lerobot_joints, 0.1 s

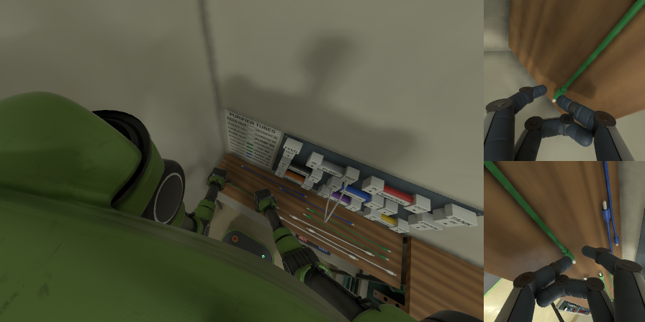R joints -46 8 58 3 -74 79, 398 -4 789, 43 -41 -80, 71 -39 58, 0, tips 0 3 140, 12 34 147, -12 -21 98. L joints 19 -9 77 -6 -74 19, 393 378 788, 42 42 -80, -70 -41 -59, 0, tips 0 -3 139, 12 -34 146, -12 21 98. Torso joints 806. Base. Camera 90 33 1795, 43 24 -87, 49 -87 0
{"right_j1.pos": -45.9, "right_j2.pos": 8.2, "right_j3.pos": 58.0, "right_j4.pos": 3.0, "right_j5.pos": -73.6, "right_j6.pos": 79.0, "right_grip.pos": 0, "right_thumb_x.pos": 0.0, "right_thumb_y.pos": 2.6, "right_thumb_z.pos": 139.7, "right_index_x.pos": 11.5, "right_index_y.pos": 34.4, "right_index_z.pos": 146.8, "right_middle_x.pos": -11.5, "right_middle_y.pos": -20.8, "right_middle_z.pos": 98.2, "left_j1.pos": 18.9, "left_j2.pos": -9.0, "left_j3.pos": 77.1, "left_j4.pos": -5.9, "left_j5.pos": -73.8, "left_j6.pos": 18.6, "left_grip.pos": 0, "left_thumb_x.pos": 0.0, "left_thumb_y.pos": -2.6, "left_thumb_z.pos": 139.2, "left_index_x.pos": 11.5, "left_index_y.pos": -34.3, "left_index_z.pos": 146.3, "left_middle_x.pos": -11.5, "left_middle_y.pos": 20.8, "left_middle_z.pos": 98.0, "t1.pos": 806.1, "forward.pos": 0.0, "left.pos": 0.0, "turn_left.pos": 0.0}

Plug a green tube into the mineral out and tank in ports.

{"right_j1.pos": -45.9, "right_j2.pos": 9.9, "right_j3.pos": 53.1, "right_j4.pos": 3.2, "right_j5.pos": -70.4, "right_j6.pos": 79.7, "right_grip.pos": 0, "right_thumb_x.pos": 0.0, "right_thumb_y.pos": 4.2, "right_thumb_z.pos": 139.2, "right_index_x.pos": 11.5, "right_index_y.pos": 34.1, "right_index_z.pos": 146.7, "right_middle_x.pos": -11.5, "right_middle_y.pos": -21.8, "right_middle_z.pos": 97.6, "left_j1.pos": 19.3, "left_j2.pos": -8.2, "left_j3.pos": 73.6, "left_j4.pos": -5.7, "left_j5.pos": -70.5, "left_j6.pos": 17.9, "left_grip.pos": 0, "left_thumb_x.pos": 0.0, "left_thumb_y.pos": -4.2, "left_thumb_z.pos": 138.1, "left_index_x.pos": 11.5, "left_index_y.pos": -34.2, "left_index_z.pos": 146.4, "left_middle_x.pos": -11.5, "left_middle_y.pos": 21.6, "left_middle_z.pos": 97.7, "t1.pos": 806.1, "forward.pos": -0.1, "left.pos": 0.0, "turn_left.pos": 0.0}
